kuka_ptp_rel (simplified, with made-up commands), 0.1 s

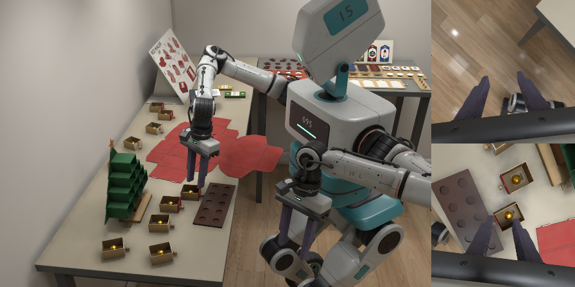R joints 118 28 -112 99 105 -76 44, 486 -114 867, 15 -1 -99, 38 -92 7, 38. L joints 130 67 -114 129 100 -89 79, 374 288 883, 16 6 -98, 35 -94 0, 57. Torso joints 218. Base. Camera 851 926 1649, -34 -79 -50, -91 41 -3

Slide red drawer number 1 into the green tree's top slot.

R: PTP_REL {A1 0.50, A2 0.10, A3 -0.16, A4 1.07, A5 -0.60, A6 0.52, A7 4.63}
R: GRIP(55.9)
